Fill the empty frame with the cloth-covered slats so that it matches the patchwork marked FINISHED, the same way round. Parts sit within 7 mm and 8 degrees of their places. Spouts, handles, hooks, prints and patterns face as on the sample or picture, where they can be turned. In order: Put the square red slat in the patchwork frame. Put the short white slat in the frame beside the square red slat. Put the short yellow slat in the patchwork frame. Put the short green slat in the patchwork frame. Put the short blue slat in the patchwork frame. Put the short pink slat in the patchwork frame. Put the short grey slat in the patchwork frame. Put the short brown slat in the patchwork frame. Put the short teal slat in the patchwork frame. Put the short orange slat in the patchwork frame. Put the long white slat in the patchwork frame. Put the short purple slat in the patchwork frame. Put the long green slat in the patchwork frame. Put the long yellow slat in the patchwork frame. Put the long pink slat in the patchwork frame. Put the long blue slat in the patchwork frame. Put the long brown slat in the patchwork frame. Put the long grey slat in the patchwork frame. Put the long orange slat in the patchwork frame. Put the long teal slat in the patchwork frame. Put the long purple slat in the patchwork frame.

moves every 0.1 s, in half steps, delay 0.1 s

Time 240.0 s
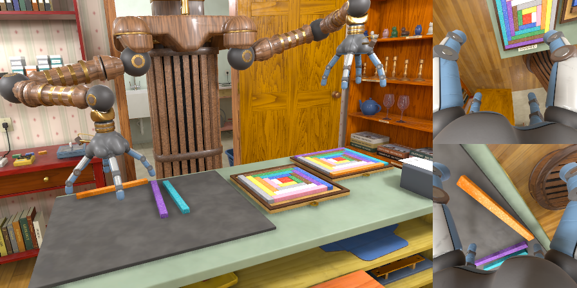C515 R408593484500600500589500546195t500371665i630500665m500630666r370500666e316515531 L630526559500600500441500420195t500610679i610500679m500390679r390500679e628469662

R498508501t500501501i498500501m500499500r502500501
R498506501t500504503i492500504m500494503r506500503
Rt500498500i502500499m500503499r497500499
Rm500503499
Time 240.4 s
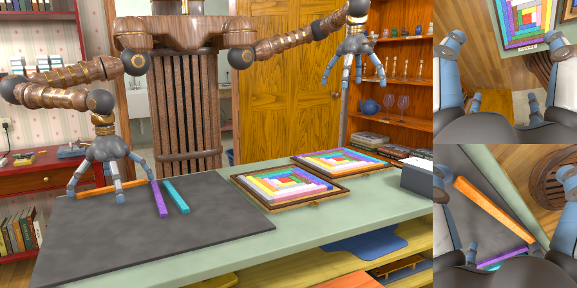C515 R408596483500600500589500546195t500374667i625500668m500625668r375500668e316517531 L630526559500600500441500420195t500610679i610500679m500390679r390500679e628469662

Rr497500498
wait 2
Rt500507505i493500505m500493505r506500505
Rt500513509i487500509m500487509r512500509
Rt500513509i486500509m500487509r512500509
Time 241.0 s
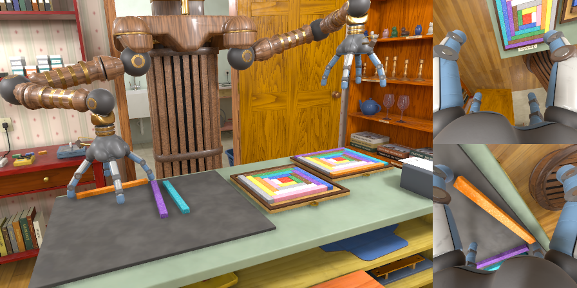C515 R408596483500600500589500546195t500376670i625500669m500625669r375500669e316517531 L630526559500600500441500420195t500610679i610500679m500390679r390500679e628469662

Rt500504503i496500503m500496503r508500505
Rt500500499i498500500m500494502r502500500
Rt500503499i496500500m500490503r504500500
Rt500504500i495500501
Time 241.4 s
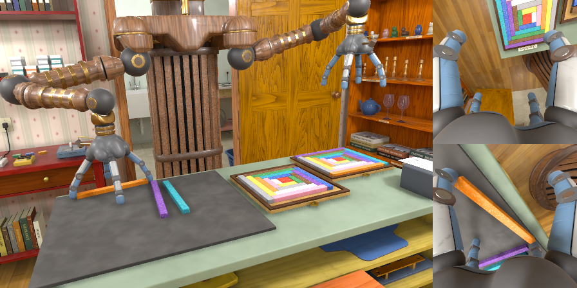C515 R408595483500600500589500546195t500378672i616500675m500622672r384500675e316517531 L630526559500600500441500420195t500610679i610500679m500390679r390500679e628469662

Rt500509504i493500503m500489505r506500503
R498500501
hold
hold
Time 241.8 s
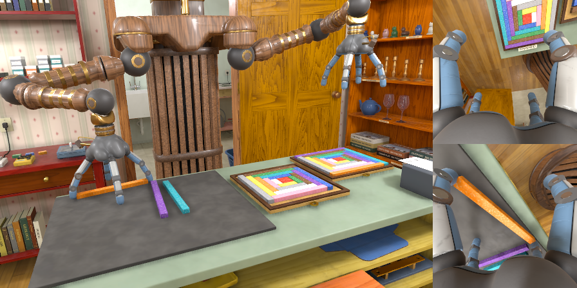C515 R408595483500600500589500546195t500379672i609500678m500621672r386500676e316517532 L630526559500600500441500420195t500610679i610500679m500390679r390500679e628469662

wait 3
R499496503
R499490503t501507503m501488505r503500501
R498480501
R498470501r503500501
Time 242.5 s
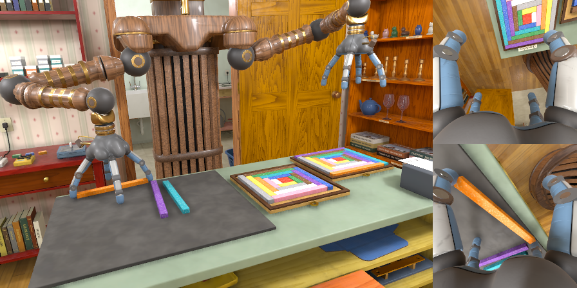C515 R408594484500600500589500546195t500379672i608500678m500621672r389500677e316516531 L630526559500600500441500420195t500610679i610500679m500390679r390500679e628469662

R503462501
R509456499500506500500
R522458497500514500500
R533468495500520500500
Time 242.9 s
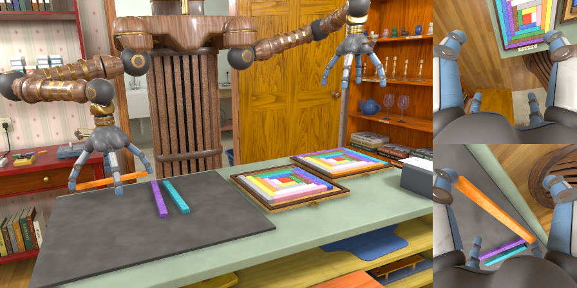C515 R409587483500600500589500545195t500379672i608500678m501621672r391500678e316513530 L630526559500600500441500420195t500610679i610500679m500390679r390500679e628469662

R543480493502526499500
R551488490502534499500
R558494490500538500500e545504441
R562496488500538500500
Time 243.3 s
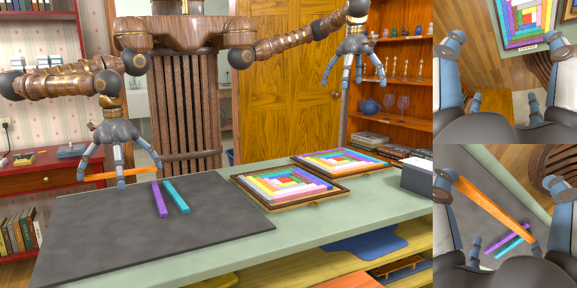C515 R419582481500600500597500526195t500379672i608500678m501621672r391500678e322513521 L630526559500600500441500420195t500610679i610500679m500390679r390500679e628469662

R562498488500536500500
R563500489500536500500
R562500488499538498500
R560498489499538498500t501508503m499489505
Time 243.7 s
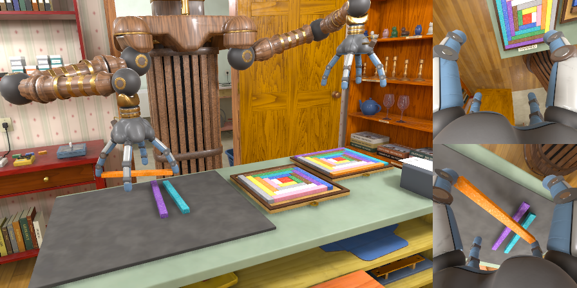C515 R433582478500600501600500497195t500379672i608500678m501621672r391500678e333514508 L630526559500600500441500420195t500610679i610500679m500390679r390500679e628469662

R560498489499536498500
R563498489499536498500e561506454
R563500489500538500500e559504455
R562500488499538498500
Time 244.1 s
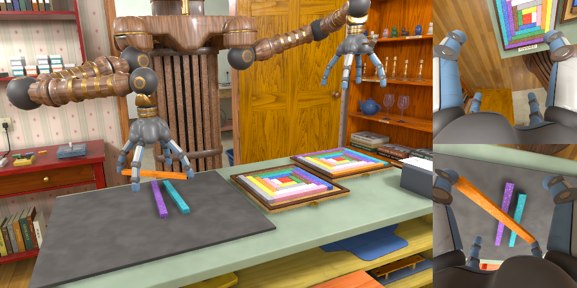C515 R446581475500600500595500468195t500380672i608500678m500622672r391500678e345517498 L630526559500600500441500420195t500610679i610500679m500390679r390500679e628469663

R560498489499538498500
R560498489499536498500
R560500489499536498500
R562500488499538498500
